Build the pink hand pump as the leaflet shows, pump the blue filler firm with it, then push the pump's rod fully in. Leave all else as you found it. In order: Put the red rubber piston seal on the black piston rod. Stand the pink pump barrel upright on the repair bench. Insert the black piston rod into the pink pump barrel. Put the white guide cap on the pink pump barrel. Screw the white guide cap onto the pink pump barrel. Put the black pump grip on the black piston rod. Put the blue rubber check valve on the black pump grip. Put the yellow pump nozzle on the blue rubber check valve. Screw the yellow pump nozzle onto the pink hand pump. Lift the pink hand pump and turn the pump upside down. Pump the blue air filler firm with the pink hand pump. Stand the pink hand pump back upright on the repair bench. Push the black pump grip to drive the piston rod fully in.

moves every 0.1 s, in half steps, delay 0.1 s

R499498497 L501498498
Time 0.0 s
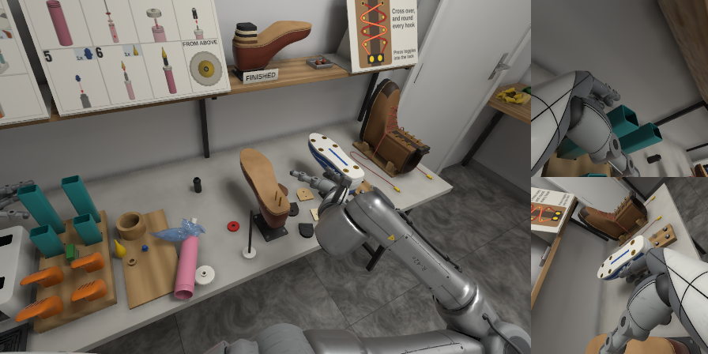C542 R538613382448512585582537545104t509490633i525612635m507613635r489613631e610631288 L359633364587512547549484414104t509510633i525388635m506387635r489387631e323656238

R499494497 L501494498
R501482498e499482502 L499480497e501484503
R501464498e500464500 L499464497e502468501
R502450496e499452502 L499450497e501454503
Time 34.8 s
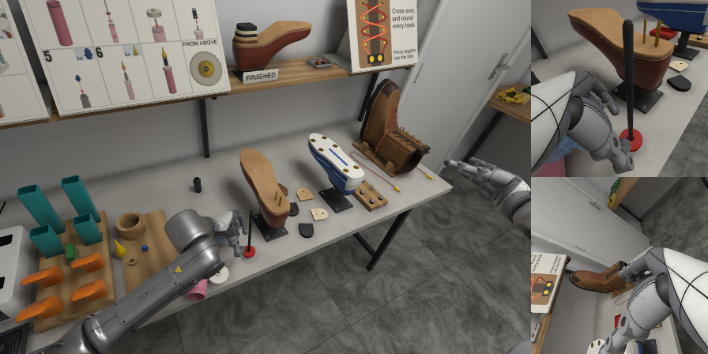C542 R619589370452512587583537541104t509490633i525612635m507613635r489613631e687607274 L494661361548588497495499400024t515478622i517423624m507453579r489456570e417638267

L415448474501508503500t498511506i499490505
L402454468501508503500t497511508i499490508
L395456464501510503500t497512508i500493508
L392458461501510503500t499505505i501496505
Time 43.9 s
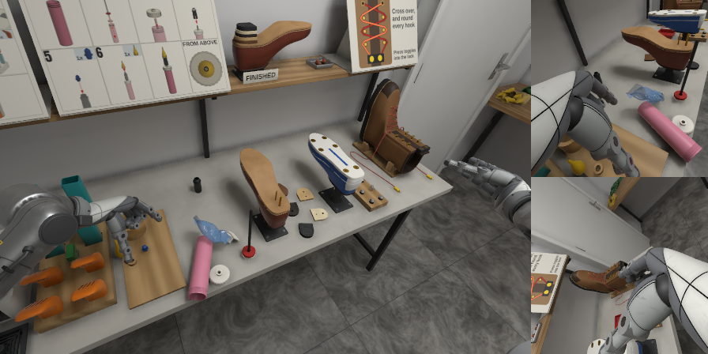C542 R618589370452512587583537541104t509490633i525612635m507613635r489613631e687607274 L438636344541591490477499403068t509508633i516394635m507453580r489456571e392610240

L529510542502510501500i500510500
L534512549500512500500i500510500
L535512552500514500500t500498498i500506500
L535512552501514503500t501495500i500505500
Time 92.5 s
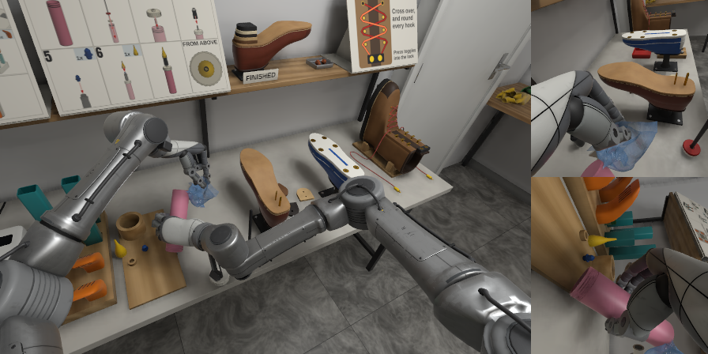C542 R448657366474562574404475487039t514521634i525576635m506578635r489578631e567616360 L467627383535591480452500412000t517460635i518445635m507451567r489453560e420602288

Rt502532491 Lt501485495
Rt502532491r500497500 Lt501485495
Rt502532491 Lt501485495
Rt502532491 Lt501485495
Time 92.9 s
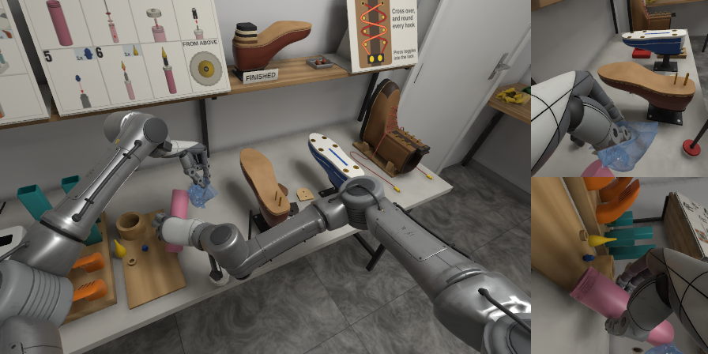C542 R448657367474562574404475487039t514521634i525576635m506578635r489578631e567616360 L467627383535591480452500412000t517460635i518445635m507451567r489453560e420602288

Rt502532491 Lt501485495
Rt502532491r500496499 Lt501485495
Rt502532491 Lt501485495
Rt502532491 Lt501485495
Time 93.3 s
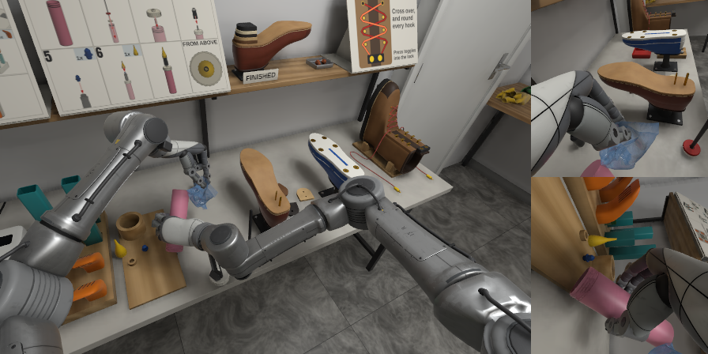C542 R448657367474562574404475487039t514521634i525576635m506578635r489579631e567616360 L467627383535591480452500412000t517460635i518445635m507451567r489453560e420602288

Rt502532491 Lt501485495
Rt502532491 Lt501485495
Rt502532491 Lt501485495
Rt502532491 Lt501485495
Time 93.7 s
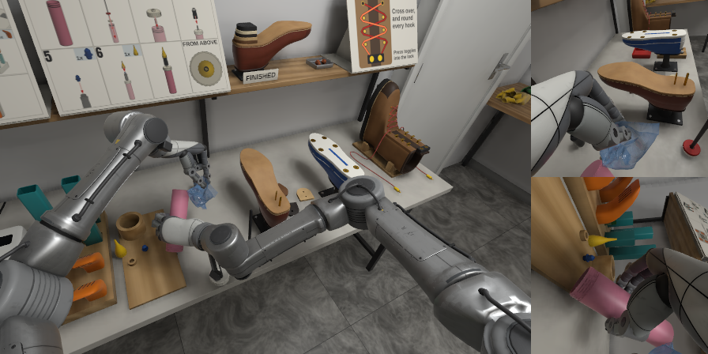C542 R448657367474562574404475487039t514521634i525576635m506578635r489579631e567616360 L467627383536591480452500412000t517460635i518445636m507451567r489453560e420602288

Rt502532491 Lt501485495
Rt502532491r500497500 L504498497t501485495
Rt502532491 L507496499t501485495
Rt502532491 L510496498t501485495
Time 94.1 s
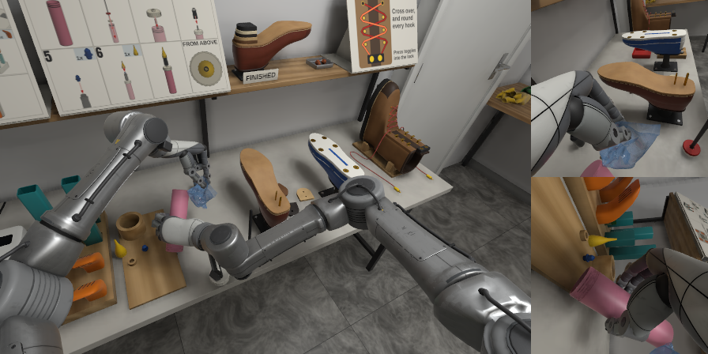C542 R448657367474562574404475487039t514521634i525576635m506578635r489579631e567616360 L467627383536591480452500412000t517460635i518445636m507451567r489453560e420602288

Rt502532490r500496499 L510496498t501485495
Rt502532490 L512496497t501485495
Rt502532491 L512496497t501485495
Rt502532491r500497500 L512496499t501485495
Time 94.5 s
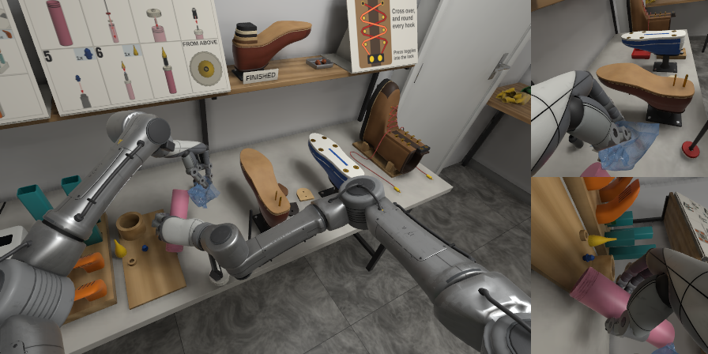C542 R448657367474562574404475487039t514521634i525576635m506578635r489578631e567616360 L469627383535591480452500412000t517460635i518445636m507451567r489453560e420602288

Rt502532491 L512496499t501485495
Rt502532491 L513496500t501485495
Rt502532491 L514494498t501485495
Rt502532491 L512494497t501485495
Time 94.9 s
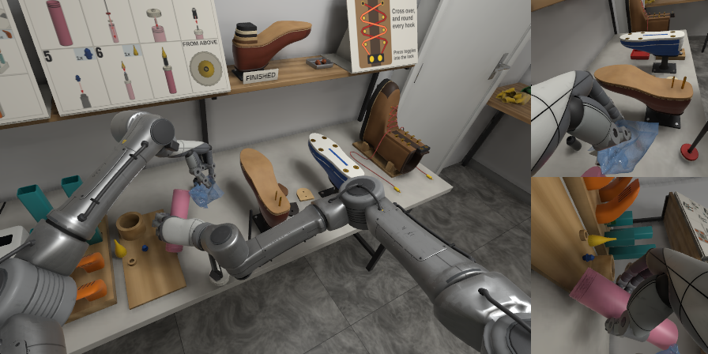C542 R448657367474562574404475488039t514521634i525576635m506577635r489578631e567616360 L471627384535591480452500413000t517460635i518445635m507451567r489453560e421602289

Rt502532491m500494499 L512494497t501485495
Rt502532491r500497500 L512496499t501485495
Rt502532491 L513496500t501485495
Rt502532491 L514496498t501485495
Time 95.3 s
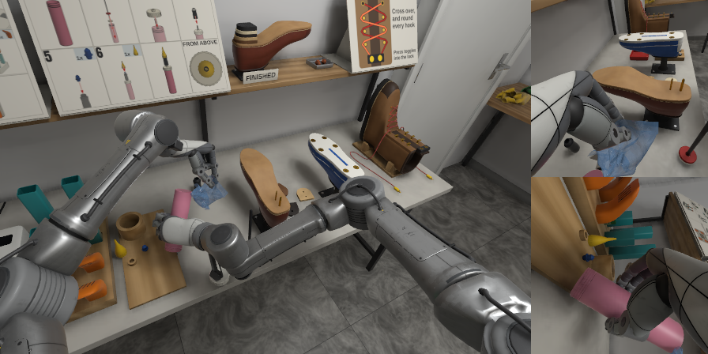C542 R448657367474562574404475488038t514522634i525576635m506576635r489577631e567616360 L472626383535591480452500412000t517461635i518445635m507451567r489453560e421602289

Rt502532491r500497499 L514494498t502485495
Rt502532491 L514494498t502484495
R501498498500500500500t502532491 L499498497t502484495
Rt502532491 Lt502484495
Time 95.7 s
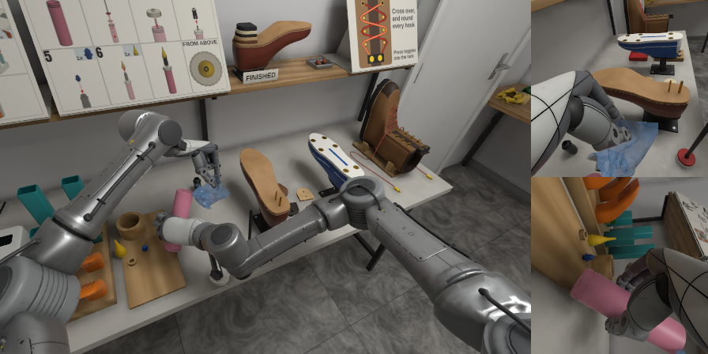C542 R448657367474562574404475488037t514522634i524576635m506575635r489575631e567616360 L474626383535591480452500413000t517461635i518445635m507451567r489453560e422602290

Rt502532491 Lt502484495
Rt502532491 L503496499t502485495
Rt502532490i498483495 Lt502484495
Rt501532490 Lt502484495
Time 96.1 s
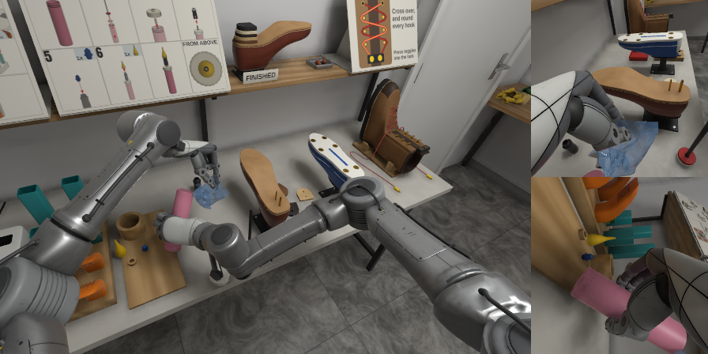C542 R448657367474562574404474488037t514522634i525576635m506575635r489576631e568616360 L473626383535591480452500413000t517461635i518445635m507451567r489453560e421602289

Rt501531491 Lt502484495
Rt501531491 Lt502484495
Rt501531491 Lt502484495
Rt501531491 Lt502485495
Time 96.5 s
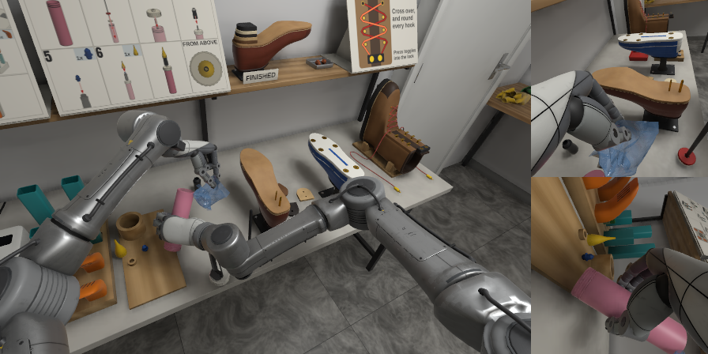C542 R448657367474562574404475488037t514522634i523576635m506575635r489576631e568616360 L474626383535591480452500413000t517461635i518445635m507451567r489453560e421602289

Rt501531491 Lt502485495
Rt501531491 Lt502485495
Rt501531491 Lt502484495
Rt501531490r499498500 Lt502484495
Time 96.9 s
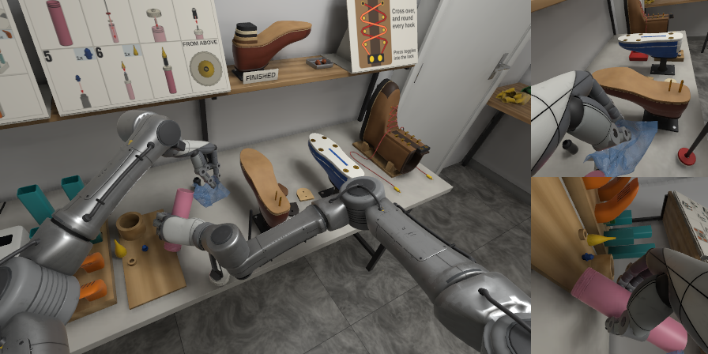C542 R448657367474562574404475488037t514522634i523576635m506575635r489576631e567616360 L474626383535591480452500413000t517461635i518445635m507451567r489453560e421602289

Rt501531490 Lt502485495
Rt501531491 Lt502485495
Rt500531491i500482495 Lt502485495
Rt500530491 Lt502485495
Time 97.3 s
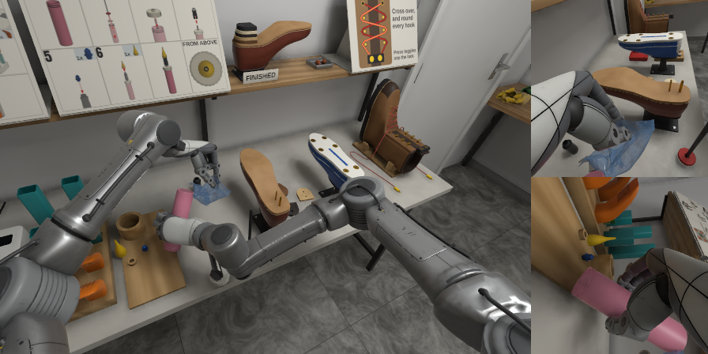C542 R448657367474562574404475488037t514523634i523576635m506576635r488576631e567616360 L474626383535591480452500412000t517461635i518445635m507451567r489453560e421602289

Rt500531491 Lt502485495
Rt500531491 Lt502484495
Rt500531491 Lt502484495
Rt500531491 Lt502485495
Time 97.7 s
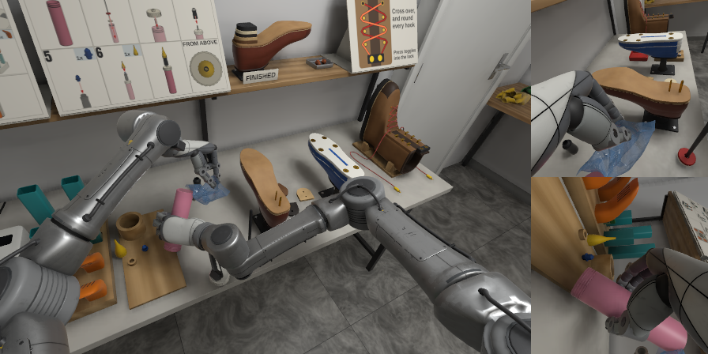C542 R448657367474562574404475488037t514523634i525576635m506576635r488576631e567616360 L474626383535591480452500412000t517461635i518445635m507451567r489453560e421602289

Rt500531491 Lt502485495
Rt500531491 Lt502485495
Rt500531491 Lt502485495
Rt499531491 Lt502485495
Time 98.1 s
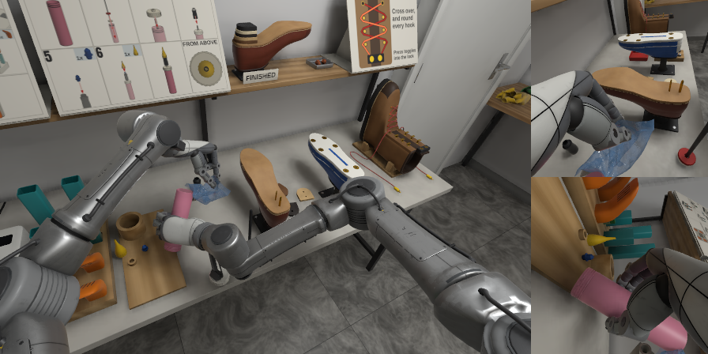C542 R448657367474562574404475488037t514523634i525576635m506576635r488576631e567616360 L474626383535591480452500412000t517461635i518445635m507451567r489453560e421602289

Rt499531491 Lt502485495
Rt499531491 Lt502485495
Rt499531491 Lt502485495
Rt499531491 Lt502485495
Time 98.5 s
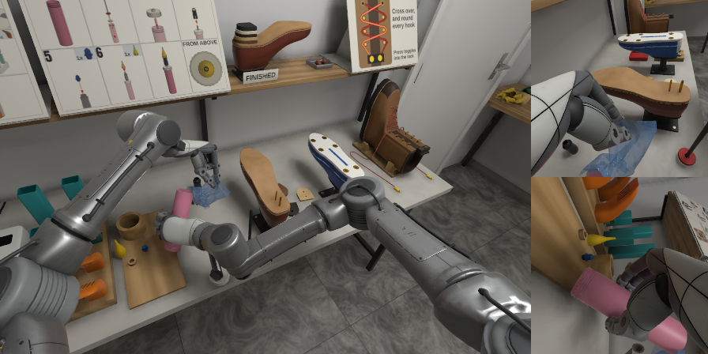C542 R448657367474562574404475488037t514523634i525576635m506576635r488576631e567616360 L474626383535591480452500412000t517461635i518445635m507451567r489453560e421602289

Rt499531491 Lt502485495
Rt499531491r501497500 Lt502485495
Rt499531491 Lt502485495
Rt499531491 Lt502485495
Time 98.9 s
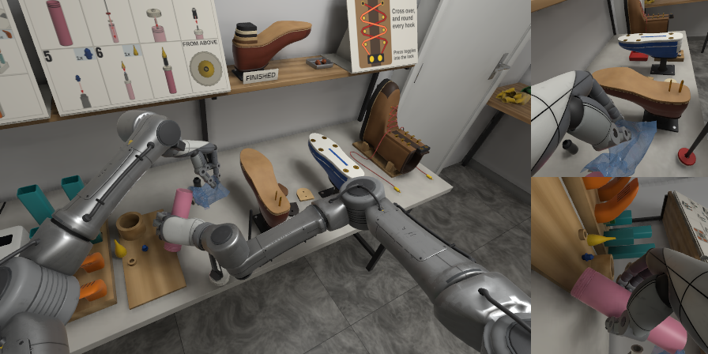C542 R448657367474562574404475488037t514523634i525576635m506576635r489576631e567616360 L474626383535591480452500412000t517461635i518445635m507451567r489453560e421602289

Rt499531491 Lt502485495
Rt499531491r500496499 Lt502485495
Rt499531491 Lt502485495
Rt499531491 Lt502485495
